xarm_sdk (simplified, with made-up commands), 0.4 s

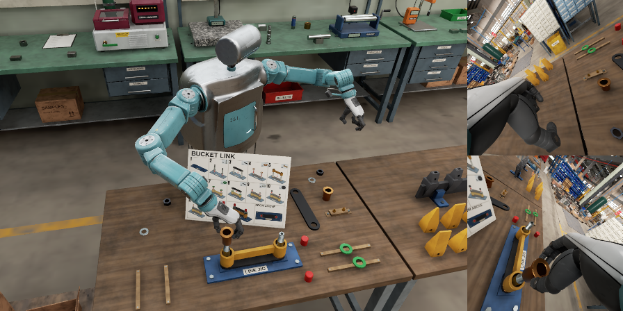R 567 -452 210, 0 0 -100, 84 54 0, 38, tips 15 18 124, 24 70 125, 6 71 125. L 521 322 272, 0 0 -100, -100 7 0, 33, tips 15 -14 109, 15 -80 110, 7 -44 74. Base. Camera 1123 -939 1118, -58 53 -62, 67 75 2
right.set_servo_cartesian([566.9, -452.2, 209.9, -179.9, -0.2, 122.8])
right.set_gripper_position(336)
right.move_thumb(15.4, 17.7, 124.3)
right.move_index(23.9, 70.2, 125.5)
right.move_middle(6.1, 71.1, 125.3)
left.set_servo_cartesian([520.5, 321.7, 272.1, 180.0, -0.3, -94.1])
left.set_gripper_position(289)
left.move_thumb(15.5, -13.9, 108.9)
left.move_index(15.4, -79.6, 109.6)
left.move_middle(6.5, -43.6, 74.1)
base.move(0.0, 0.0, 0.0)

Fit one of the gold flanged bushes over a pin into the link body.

right.set_servo_cartesian([565.9, -450.0, 174.1, -179.9, -0.3, 122.9])
right.set_gripper_position(206)
right.move_thumb(16.4, 36.4, 120.4)
right.move_index(22.7, 61.7, 123.5)
right.move_middle(5.8, 62.6, 122.7)
left.set_servo_cartesian([520.7, 321.9, 272.3, 180.0, -0.2, -94.1])
left.move_thumb(15.4, -13.8, 108.9)
left.move_index(15.4, -80.1, 109.6)
left.move_middle(6.6, -43.6, 74.2)
